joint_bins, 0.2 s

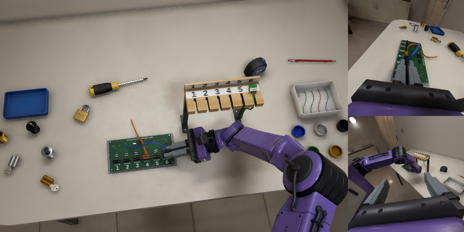R joints 153 35 37 111 51 -58 99, 425 12 433, -12 94 -31, 99 11 -4, 94. L joints 99 2 -30 82 -18 -68 -18, 351 589 44, -58 72 -37, 78 62 0, 10. Torso joints 756. Camera 107 440 989, 35 19 -92, 52 -86 2

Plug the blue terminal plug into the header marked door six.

128 127 129 128 128 129 128 255 126 129 128 126 128 129 128 0 128
